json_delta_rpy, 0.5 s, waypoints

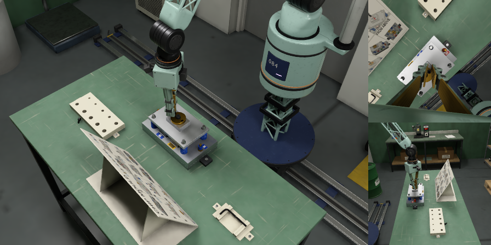R 767 -34 154, 0 0 -100, -82 -57 0, 12. Base. Camera 1390 741 1198, -44 -50 -75, -74 67 -1

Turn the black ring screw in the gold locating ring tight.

{"arm": {"position": {"x": -9.7, "y": -2.1, "z": -0.2}, "rotation": {"roll": -0.1, "pitch": -0.2, "yaw": -47.6}, "grip": 0.00}, "base": {"forward": 0.0, "left": -0.1, "turn_left": 0.0}}
